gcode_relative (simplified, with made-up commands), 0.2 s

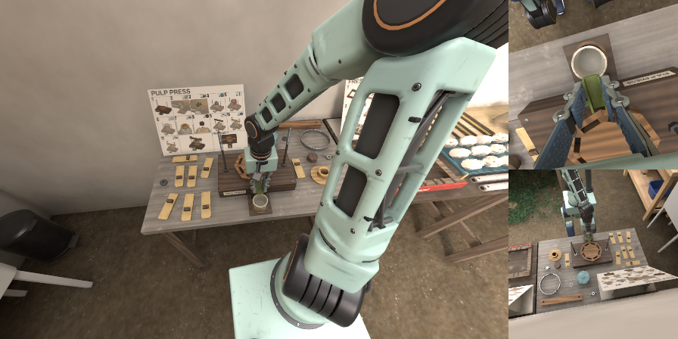R 363 30 99, -1 0 -100, 7 100 0, 25. Base. Camera -5 121 668, 62 -12 -78, -19 -98 0

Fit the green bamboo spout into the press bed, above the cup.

G91 G1 X0.1 Y0.1 Z-4.9 A0.0 B0.1 C-0.1 S16.9
